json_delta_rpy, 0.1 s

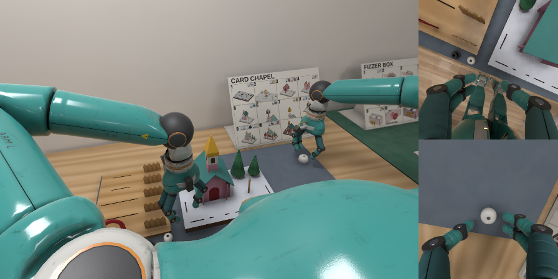R 514 -343 885, 0 0 -100, 97 25 0, 51, tips 0 -35 145, 12 33 147, -12 33 147. L 313 138 951, 0 0 -100, 36 -93 0, 42, tips 0 30 146, 12 -28 146, -12 -29 147. Base. Camera -69 156 1429, 80 -18 -58, -24 -97 -3

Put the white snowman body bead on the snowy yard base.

{"left": {"position": {"x": 0.5, "y": 13.4, "z": -11.9}, "rotation": {"roll": 0.2, "pitch": 0.0, "yaw": -1.6}}}
